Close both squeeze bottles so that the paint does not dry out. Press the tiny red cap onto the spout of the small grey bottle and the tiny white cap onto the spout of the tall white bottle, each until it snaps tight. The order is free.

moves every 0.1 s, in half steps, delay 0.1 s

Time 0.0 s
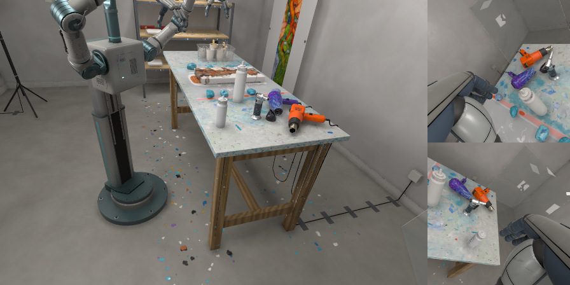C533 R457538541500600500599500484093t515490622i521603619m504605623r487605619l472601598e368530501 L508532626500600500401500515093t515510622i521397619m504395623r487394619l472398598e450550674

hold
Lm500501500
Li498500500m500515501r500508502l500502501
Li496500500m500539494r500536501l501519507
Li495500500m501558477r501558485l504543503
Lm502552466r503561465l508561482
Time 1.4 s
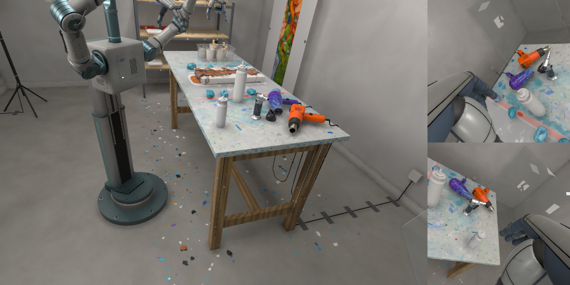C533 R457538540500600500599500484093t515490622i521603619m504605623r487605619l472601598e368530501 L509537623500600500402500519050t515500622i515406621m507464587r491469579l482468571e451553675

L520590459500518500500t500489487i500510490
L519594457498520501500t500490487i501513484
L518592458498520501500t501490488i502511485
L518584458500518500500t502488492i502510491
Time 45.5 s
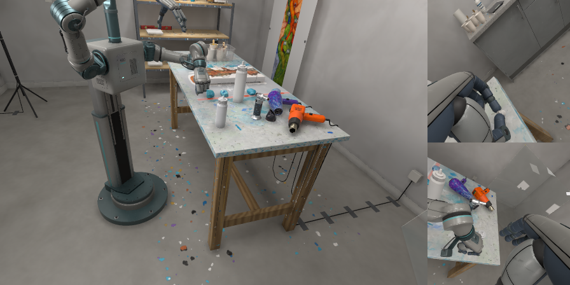C533 R457538541500600500599500484093t515490622i521603619m504605623r487605619l472601598e367530501 L489615536500600500478500598000t518462604i520444603m507467570r492471565l483469556e476600641

L553452578503488501500
L554448575501488502500
L554444573500486500500
L553442571500486500500
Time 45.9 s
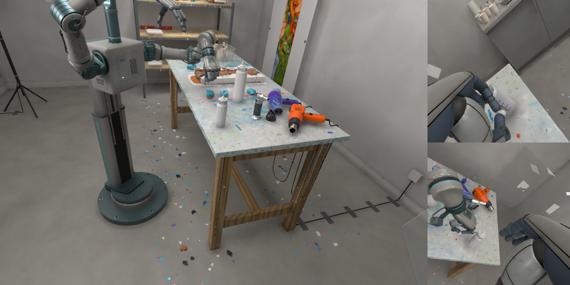C533 R457538540500600500599500484093t515490622i521603619m504605623r487605619l472601598e367530501 L502603556500600500467500595000t518462604i520444603m507467570r492471565l483469556e474595653

L554438573500488500500
L555438570502488499500
L557442569502486499500
L558446571500486500500
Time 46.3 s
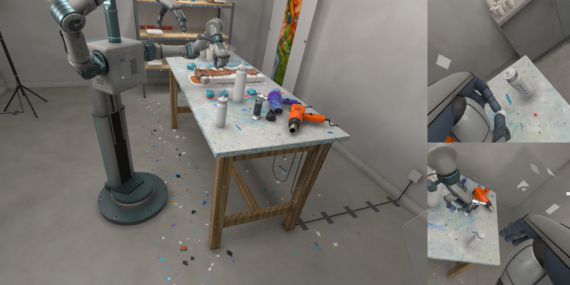C533 R457538541500600500599500484093t515490622i521603619m504605623r487605619l472601598e367530501 L514590572500600500458500591000t518462604i520444603m507467570r492471565l483469556e472588659

L562452573500488500500
L564462574500488500500
L570470576500486500500t500497498i501505497
L572480576502486499500
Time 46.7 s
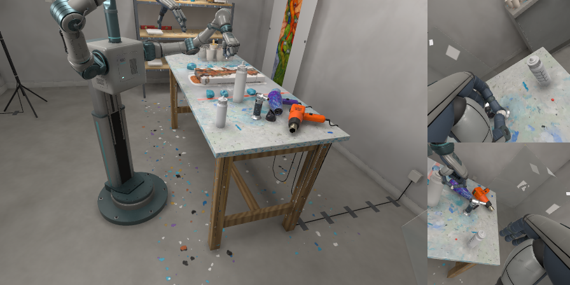C533 R457538540500600500599500484093t515490622i521603619m504605623r487605619l472601598e367530501 L527579588500600499449501586000t518462604i520444603m507467570r492471565l483469556e471582661

L574494575502492499500
L575504573500496500500
L567514563
L553522550502498499500
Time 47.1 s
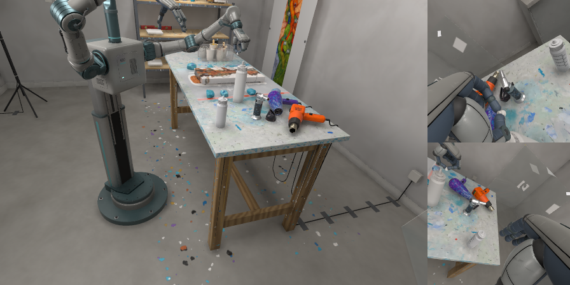C533 R457538541500600500599500484093t515490622i521603619m504605623r487605619l472601598e367530501 L543577604499600499444500583000t518462604i520444603m507467570r492471565l483469556e471578660

L532524533
L515524515
L506516506
hold
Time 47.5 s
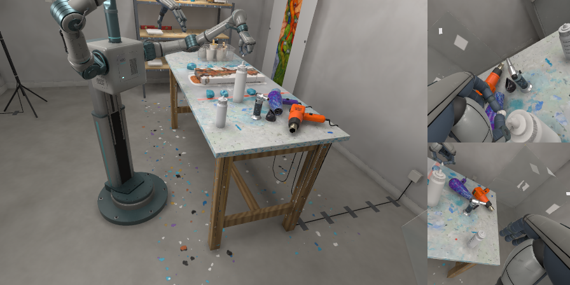C533 R457538540500600500599500484093t515490622i521603619m504605623r487605619l472601598e367530501 L551582613499600500443500582000t518462604i520444603m507467570r492471565l483469556e471578659

hold
hold
L501510497511500496500
L503520496524500494500
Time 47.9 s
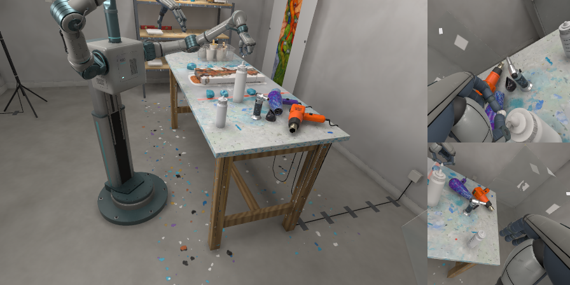C533 R457538540500600500599500484093t515490622i521603619m504605623r487605619l472601598e367530501 L552583613500600501443499582000t518462604i520444603m507467570r492471565l483469556e471579659

L501520497518500495500
L499516498506500499500
L500514500
L501510502
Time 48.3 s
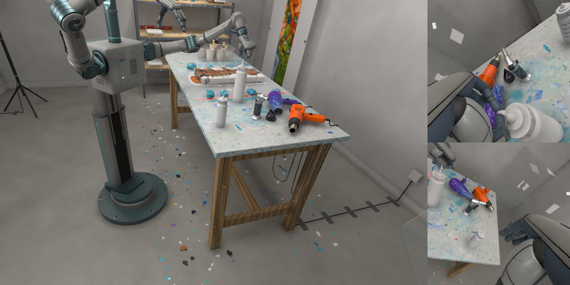C533 R457538540500600500599500484093t515490622i521603619m504605623r487605619l472601598e367530501 L552587613503599512443492582000t518462604i520444603m507467570r492471565l483469556e471579660

L501506502
L500508500i500503499m500500501r500499499l500500502
L500510500m500500503l500500503
Lr500499500
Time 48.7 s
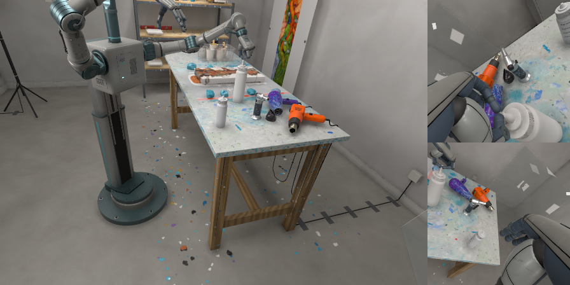C533 R456538540500600500599500484093t515490622i521603619m504605623r487605619l472601598e367530501 L551587612503599511443493582000t517462603i520446602m507467570r492471565l483469557e471579660

Lm500500503l501500503
hold
hold
L505516502
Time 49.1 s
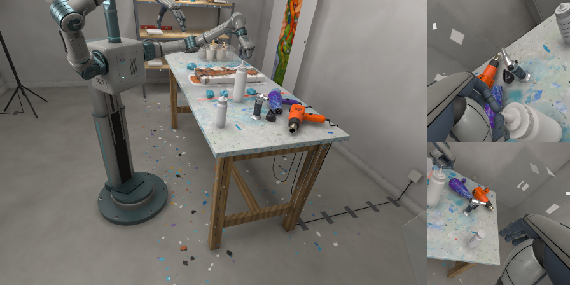C533 R456538540500600500599500484093t515490622i521603619m504605623r487605619l472601598e367530501 L551587612503599511443493582000t517462603i520446602m507467574r492470566l483469559e471580660

L506520503
L506522503t501497498r499500500
L508526502
L508526502
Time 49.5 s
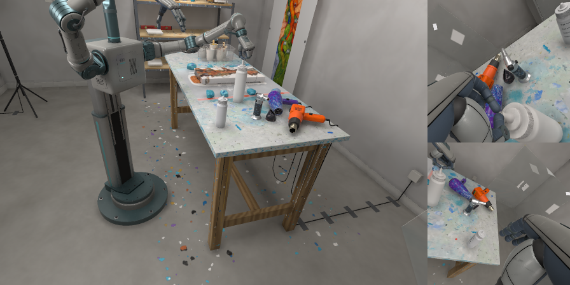C533 R456538540500600500599500484093t515490622i521603619m504605623r487605619l472601598e367530501 L551588612504599511443493582000t518462603i520446601m507467574r492471567l483469559e471580660

L508524502
L505514502
L504504503
L504504503
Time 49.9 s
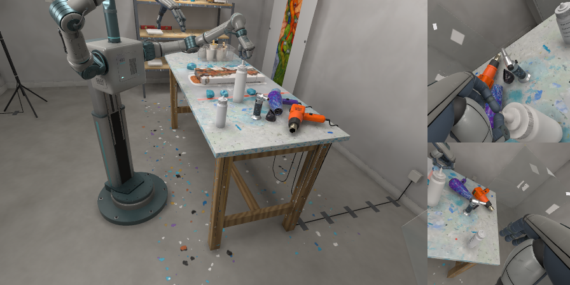C533 R456538540500600500599500484093t515490622i521603619m504605623r487605619l472601598e367530501 L551588612503599511443493582000t518462603i520446601m507467574r492471567l483469559e471580660

L503504501
L501504502
hold
Lt500498499r500500499
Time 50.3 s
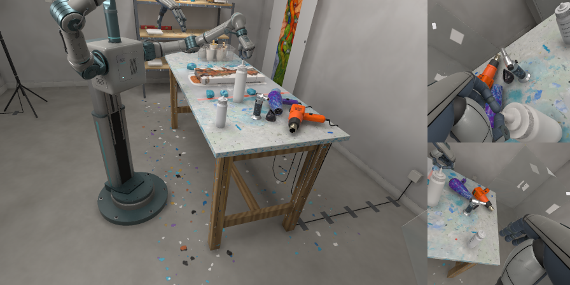C533 R457538540500600500599500484093t515490622i521603619m504605623r487605619l472601598e367530501 L551588612503599511443492582000t518462604i520446602m507467574r492471567l483469559e471579660

Lt500499500i500501500l500500501
Lt500501500i500499500r499500500l500500499
Lt500504501i499497501r499500500l500500499
Lt500506500i499495501r500500499l501500500
Lt500510500i498487503m500500505r500500504l500500506
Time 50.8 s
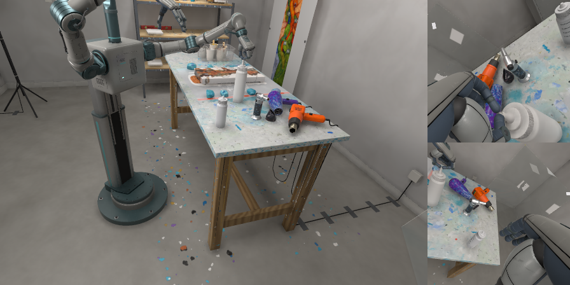C533 R457538540500600500599500484093t515490622i521603619m504605623r487605619l472601598e367530501 L551588612503599511443492582000t518463604i520446602m507467574r491471567l482469559e471579660

Lt500506501i498486503m500498508r500500506l500499505
Lt500503500i499492502r500500506l500499508
Li500499500m499499503r500500504l500499505
L500492500m499498506r500499503l500500503
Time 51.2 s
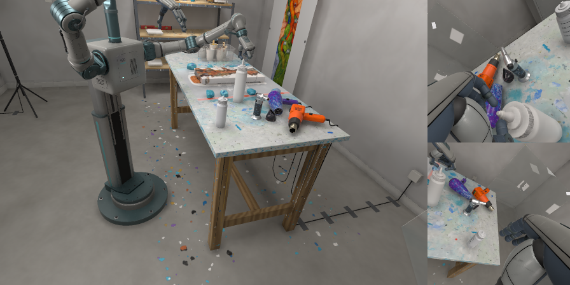C533 R457538540500600500599500484093t515490622i521603619m504605623r487605619l472601598e367530501 L552588613503599511443492582007t518471604i518432605m507466581r491471574l482468565e471580660

L499482498m499499504r500499502l500499502
L493478488i500501500r500499502l500499502
L484482475m500499502r500499502l500499502
L471508452497498499500l500500502
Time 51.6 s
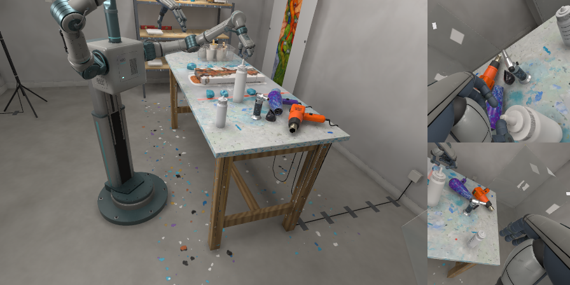C533 R457538541500600500599500484093t515490622i521603619m504605623r487605619l472601598e367530501 L551585611503599511443492582007t517471604i518433605m506465585r491469577l482468568e471578659

L460538433496498500500l500500503
L456556429495498503500
L456562430495496503500
L457562432494496501500
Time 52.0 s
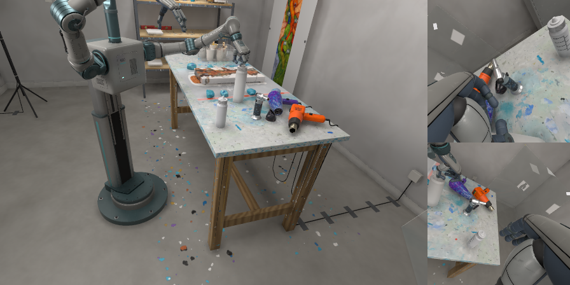C533 R457538540500600500599500484093t515490622i521603619m504605623r487605619l472601598e367530501 L542593597502600508441494581007t517471604i518434605m506464586r491469578l482468570e471583662

R500500500 L457562432494496501500
L456564430494496501500e499538498
L456564430494498501500
L459566431494498501500
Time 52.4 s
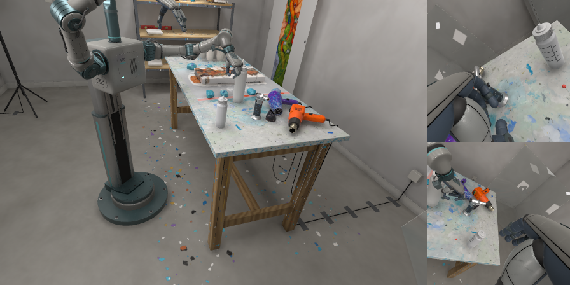C533 R457538541500600500599500484093t515490622i521603619m504605623r487605619l472601598e367529501 L532607581501600504439497579007t517471604i518434605m506464586r491469578l482468570e470591663

L460566433494496501500
L461568435
L464574435497498502500e506540474
L469578440e501568465
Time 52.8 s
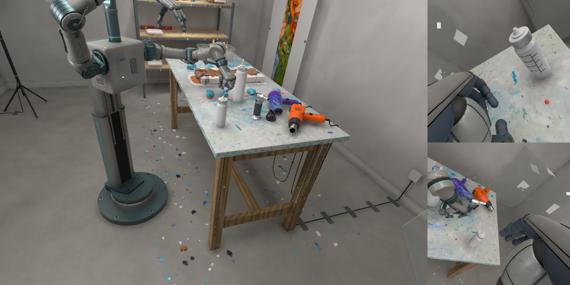C533 R457538541500600500599500484093t515490622i521603619m504605623r487605619l472601598e367529500 L524622566501600501438500578007t517471604i518434605m506464586r491469578l482468570e471597660

L474582446e494586457
L480576456e489578460
L486568467e487562468
L493548479e488542479
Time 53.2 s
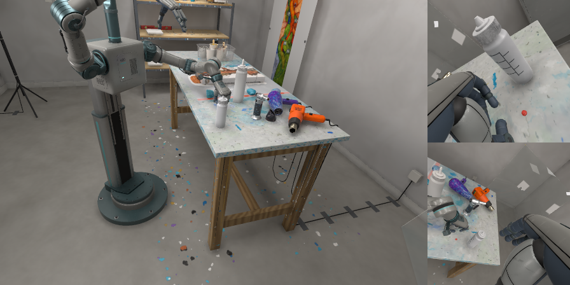C533 R457538540500600500599500484093t515490622i521603619m504605623r487605619l472601598e367530501 L518639555500600500437500578007t517471604i518434605m506464586r491469578l482468570e470613652

L495534487e490528487
L500516496
hold
hold
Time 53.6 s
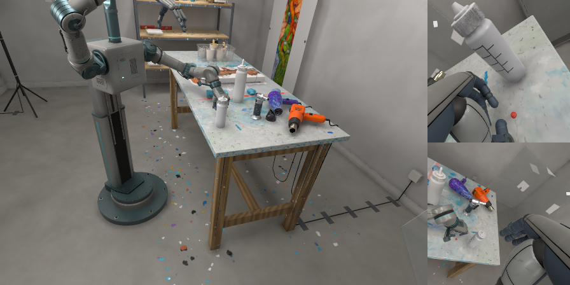C533 R457538541500600500599500484093t515490622i521603619m504605623r487605619l472601598e367530501 L517645553500600500438500578007t517471604i518434605m506464586r491469578l482468570e468620649

L500500500
L499504498
L497522490e494516490
L495540482e488530484
L495540487e489526488
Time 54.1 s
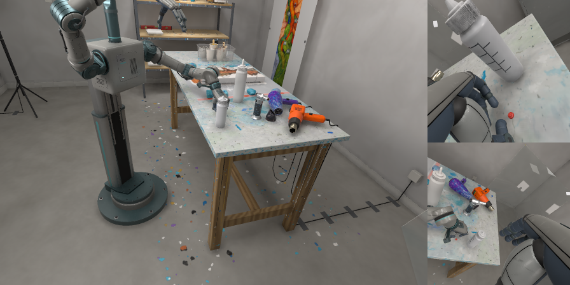C533 R457538541500600500599500484093t515490622i521603619m504605623r487605619l472601598e367530501 L517648551500600500438500578007t517471604i518434605m506464586r491469578l482468570e468621648

L498526497e492516498
L500518500
L500516500
hold
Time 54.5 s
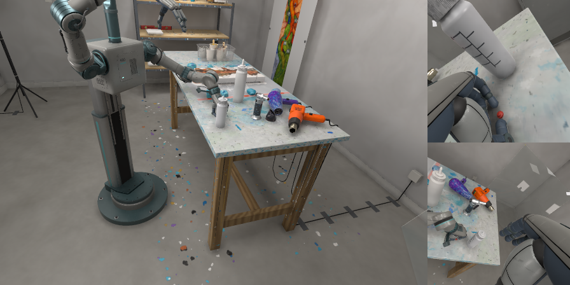C533 R457538541500600500599500484093t515490622i521603619m504605623r487605619l472601598e367530501 L517653550500600500438500578007t517471604i518434605m506464586r491469578l482468570e466625646

hold
hold
Lt500495500i500504500
hold
L498506501
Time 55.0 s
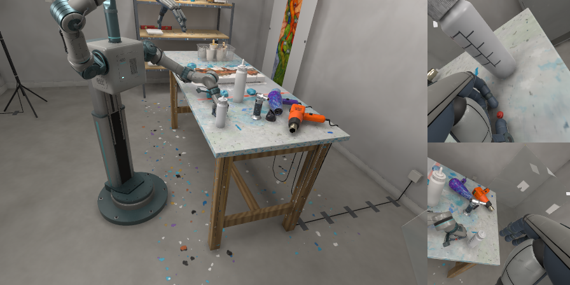C533 R457538541500600500599500484093t515490622i521603619m504605623r487605619l472601598e367530501 L517654550501600500438501578004t517469604i518436604m506464586r491469578l482468570e466625646

L498504501i500504500
Lt500498500
Lt500502500i500504500
Lt500504501i500504500
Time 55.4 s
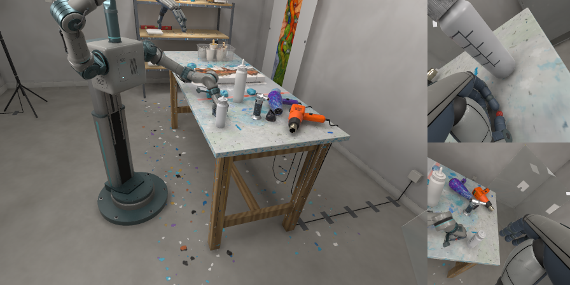C533 R457538541500600500599500484093t515490622i521603619m504605623r487605619l472601598e367530501 L517654550501600500438500578000t517465604i519440603m506464586r491469578l482468570e466625646

L501502502i500504500
Li500504500
Lt500501500i500501500
Lt500497499i500502498m500500499r500500498l501500499
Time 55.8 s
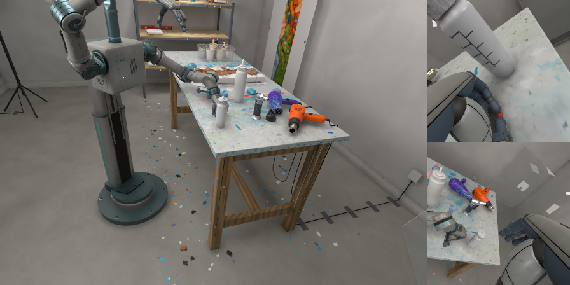C533 R457538540500600500599500484093t515490622i521603619m504605623r487605619l472601598e367530501 L517654550500600500438500578000t517468604i519445603m506464586r491469578l482468570e466625646

L500504500t501495499i501503498m500502496r500501496l501501496
Ll502501496
Lt501496499i501503498m500502496r500501496l502501496
Lt500498499m500502496r500501496l502500496
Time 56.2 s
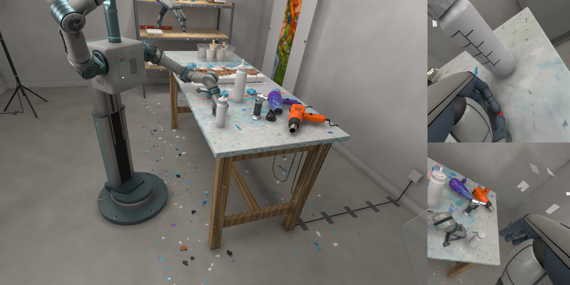C533 R457538541500600500599500484093t515490622i521603619m504605623r487605619l472601598e368530501 L517654550500600500438500578000t518465603i520445603m506465583r492469575l482469567e466625646

Lm500501496r500501496l501501496
Lm500501496r500501496l501501496
L500502500m501501496r500501496l500500497
Lm501501496r500501496
